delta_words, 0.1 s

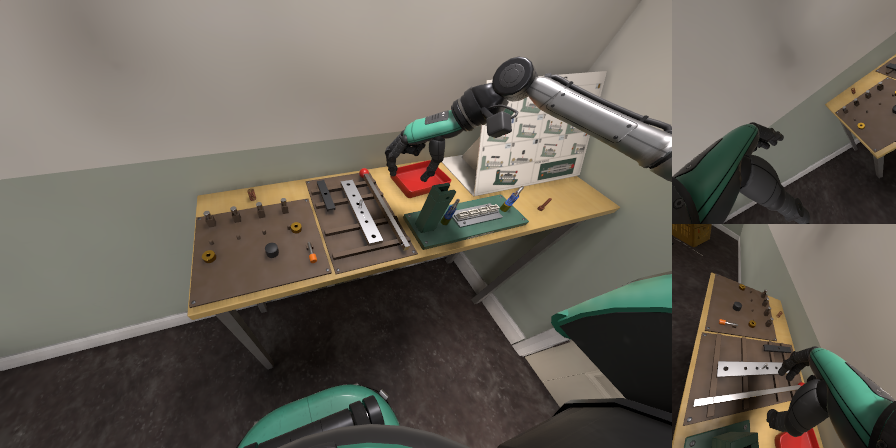R 175 327 424, -1 100 0, -95 -1 32, 51, tips 15 14 124, 24 79 125, 6 80 126, -10 41 66, -21 39 59. L -421 110 83, 0 100 0, 31 0 -95, 96, tips 15 12 123, 21 -106 124, 4 -106 125, -13 -107 122, -28 -104 102. Base. Head -18 42. Camera 480, 4 77 64, 100 -5 0

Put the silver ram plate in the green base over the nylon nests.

R left 30 down 23 away 4 ccw 10 close 1t500500500m500500500r500500500l500500500 L right 0 B500500500
